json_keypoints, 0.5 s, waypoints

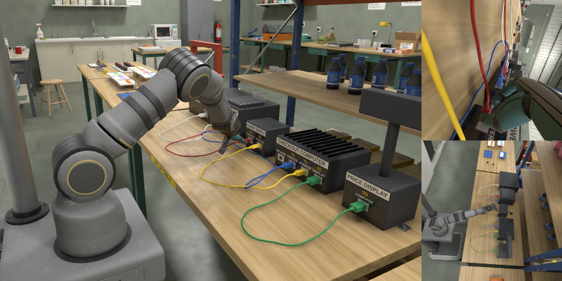R 606 305 40, 78 3 -62, 0 100 5, 1, tips 13 30 104, 13 50 105, 6 38 53. Base. Camera 16 -604 444, 43 83 -35, 89 -45 0
{"arm": {"points": [512.0, 302.0, 114.8, 605.7, 294.9, 39.4, 605.7, 316.1, 40.5], "thumb": [13.4, 30.2, 104.0], "index": [13.2, 49.9, 104.7], "middle": [5.7, 38.2, 52.7]}, "base": [0.0, 0.0, 0.000]}

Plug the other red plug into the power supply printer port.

{"arm": {"points": [521.0, 300.8, 114.3, 614.8, 294.2, 39.1, 614.9, 314.2, 40.1], "thumb": [15.5, 55.4, 92.0], "index": [18.2, 25.0, 92.7], "middle": [5.7, 38.3, 52.7]}, "base": [0.1, 0.1, 0.000]}
